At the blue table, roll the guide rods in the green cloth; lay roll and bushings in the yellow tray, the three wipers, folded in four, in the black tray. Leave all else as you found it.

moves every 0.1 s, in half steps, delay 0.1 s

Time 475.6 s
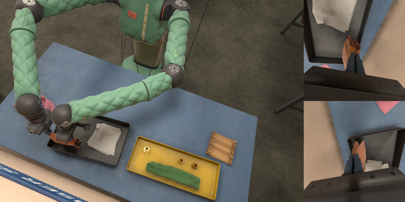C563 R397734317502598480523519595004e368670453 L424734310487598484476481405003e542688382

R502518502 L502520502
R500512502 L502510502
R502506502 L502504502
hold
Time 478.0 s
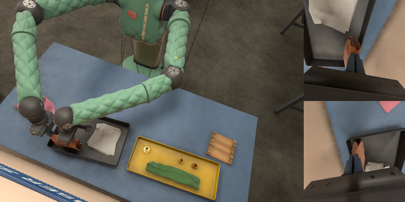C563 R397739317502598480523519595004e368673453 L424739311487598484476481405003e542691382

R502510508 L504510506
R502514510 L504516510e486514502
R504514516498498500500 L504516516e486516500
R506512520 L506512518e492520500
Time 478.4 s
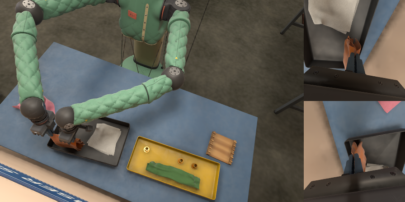C563 R397742319502598480523519595004e367673454 L424742312487598484476481405003e543692381

R508508524498500502500 L508510524
R510508526498500502500 L510508526498500502500
R510506528 L510508528
R510508530498500500500 L510508530498500502500
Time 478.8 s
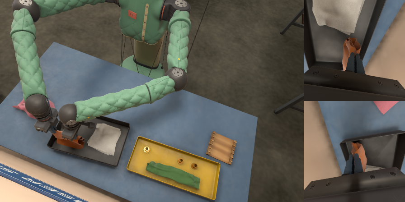C563 R399745324501598478522521595004e363673457 L425745317486598483476480405003e547693381

R508508528496500500500 L508508530498500500500
R508508528 L510508526496500500500
R508508524496500502500 L508510524
R508512522 L508512524496500502500
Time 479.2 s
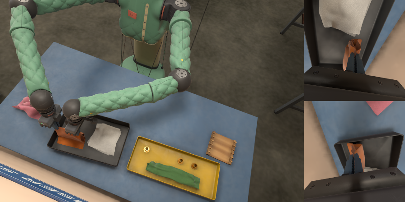C563 R400747329501597476522523595004e358672461 L427747322486597481476478406003e552694380

R508514522496500502500 L508514522e504512500
R508516522 L508516522496500502500
R508516522496500500500 L508514522496500502500
R508514522496500500500e498510498 L508516522
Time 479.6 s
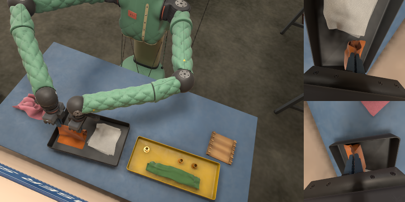C563 R401751334500596473522526594004e355672464 L428751327485596478476475406003e556694380

R506516522496500502500 L508516522496500500500
R508514524 L508516524
R510516524498500500500 L508514522498500502500
R508516522 L508514522498500502500
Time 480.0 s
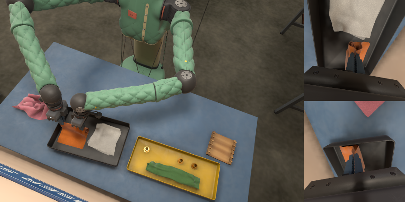C563 R403755338500596471522528593004e353671467 L429755332485596476476473407003e559696380

R508516522498500500500 L508514522
R506514522496500502500 L508516522498500500500
R508516522 L508518522496500500500
R508516522 L508518522
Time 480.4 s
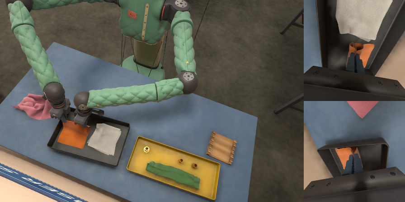C563 R404759343499595469522530593004e350672470 L430759336484595474476471407003e562697380

R508518520 L508518520
R506520520498500500500 L508520518e498514500
R506520520 L506520518
R506518520 L506518520
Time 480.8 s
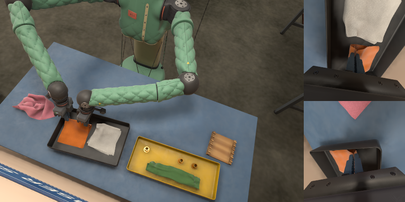C563 R405764347499595468521531593004e348673471 L431764340484595473476470408003e564699380

R508518518 L506518518
R506518514 L506516514
R506512512 L504514512
R504510510 L504510510
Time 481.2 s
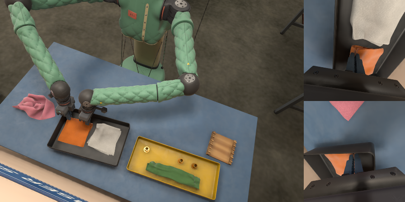C563 R405768350499595468522531593004e347675473 L432768343484595473476470408003e565701380

R504504508 L504506508
R502502504
R502498502 L502500504
L502498502
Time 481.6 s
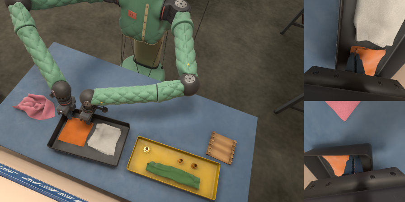C563 R406770351499595468522531593004e346675473 L432770344484595473476470408003e565702380

hold
hold
R502496502500500500516 L502496502500500502517
hold
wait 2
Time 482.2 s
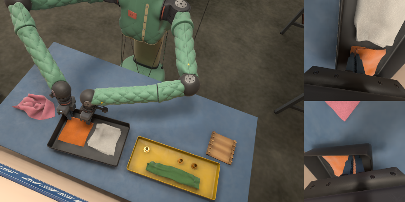C563 R406770351499595468522531593018e346676473 L432770344484595473477470407005e566702380

hold
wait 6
R502492502 L504494502
R502486504 L506486504
R502480508e506498492 L508480504
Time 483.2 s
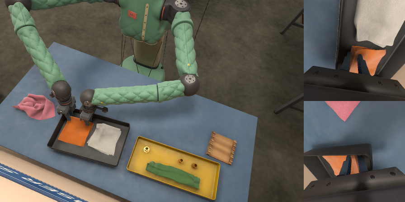C563 R406770351499595468522531593020e346675473 L432770344484595473477470408020e566702380

R502472510 L510472506
R502466512 L512464508
R502460516 L514456510
R504450520 L516450510
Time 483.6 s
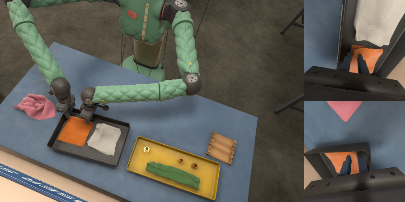C563 R406765353499595468522531593020e346672475 L434765345484595473477470408020e568700380

R502444522 L518446512e508476502
R500442520 L522444514
R494442518504500502500 L528442514504500502500
R484444514508498502500e506484500 L532448518514504506500
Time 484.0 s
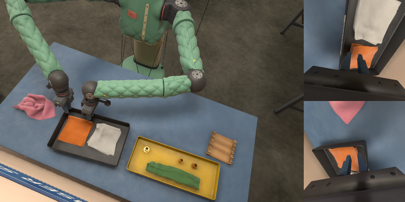C563 R406754357499595468521531592020e344667480 L438754348483595473477470408020e572693380

R476446510510498502500e506484500 L536452520520508510500
R466442508512498502500 L544454523524508512500
R458446511512498504500 L548456527524508512500
R450446511512498504500 L552458529526510512500
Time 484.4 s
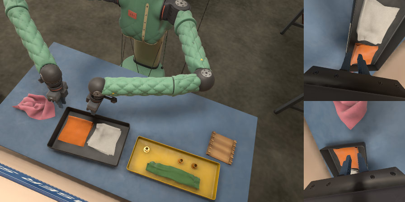C563 R400743359498597475520525595020e343662483 L445744352476596486474480405020e583693382

R448456513512498504500 L550462531526510512500
R444466511512498504500 L548466531526508512500
R444478511510498502500 L542474533522508512500e542526509
R448488509508498500500 L536480532516506516500e544522511
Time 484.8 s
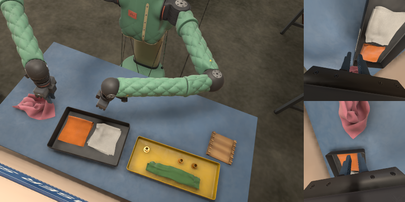C563 R389734361495598483518518597020e342660487 L455736358467594505469494405020e596697384

R446494509508498500500 L532482532512502518500e548526513
R446496509508498500500 L530482532510500518500
R444496509506498498500 L530484534510500520500
R442498507506498498500 L528484534508502520500
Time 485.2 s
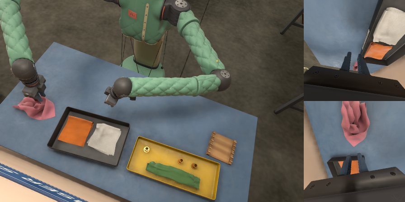C563 R377732363496599489516511598020e340661489 L462732365456589515467499405020e608701388

R440498507506498498500e500514490 L528484534508502520500
R440498507506498498500 L528486536508500520500
R438496507506500498500 L526488536508500520500
R436498507506500498500 L526488538508500520500
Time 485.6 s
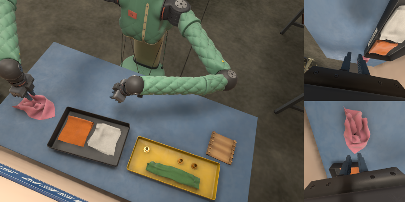C563 R364732364498600493514507599020e338663491 L468730372444580519467499406020e620706392

R438498505506498498500 L522490538508500518500
R440498505 L518490536508500518500e534524518
R446496503504498500500 L514492532506500516500e528522516
R456496503504498500500 L512494526506500512500e520522512
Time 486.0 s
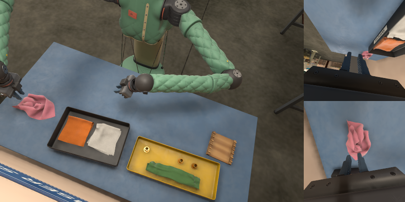C563 R351733364500600497514503599020e336666492 L472728380433570523467500405020e630711398

R472496502 L508494520504502510500e508516506
R482500504502500500500 L506498514
R488496502 L502496510502500504500
hold
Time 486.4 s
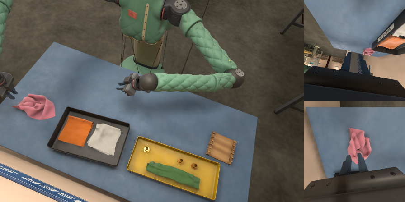C563 R344733364500600500513500599020e336667492 L474727384428565525467500406020e634713400

R500498504
hold
hold
hold
